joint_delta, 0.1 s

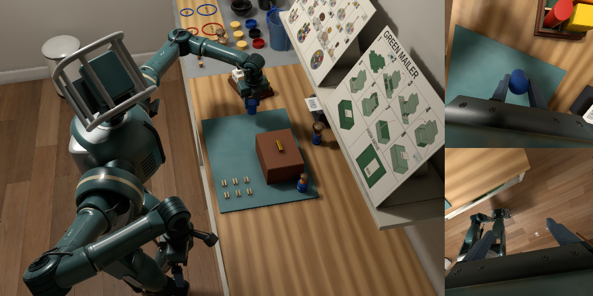R joints 35 113 -12 130 -59 97 -148, 259 -373 1119, 0 0 -100, 0 -100 0, 110. L joints 88 71 -89 99 -96 93 -41, 435 416 956, -4 11 -99, 93 36 1, 37. Torso joints 401. Base. Camera 430 -1031 2242, -6 68 -73, 100 4 -4

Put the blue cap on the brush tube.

R501499498501499499500500 L534432504493512533432463 B500500500
